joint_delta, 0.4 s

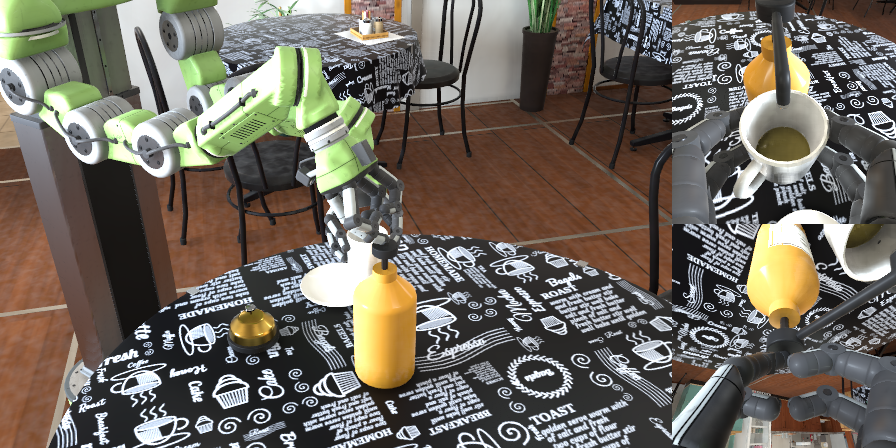R joints -2 64 17 45 142 114 54, 809 -179 1010, 53 1 -85, 0 100 1, 0, tips 0 0 146, 18 12 108, -18 11 108, -18 -11 109. L joints -15 22 74 4 55 -64 62, 736 -101 926, 54 -65 -53, -77 -64 0, 55, tips 18 36 146, 18 -36 146, -18 -37 146, -18 36 146. Torso joints 555. Camera 1220 -873 1491, -50 71 -50, 83 56 -4

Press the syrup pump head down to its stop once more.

R501481482507522461519500t500499501i500501501m500500500r500500500 L501506493499501501498486t500483496i500525494m500526494r500474493
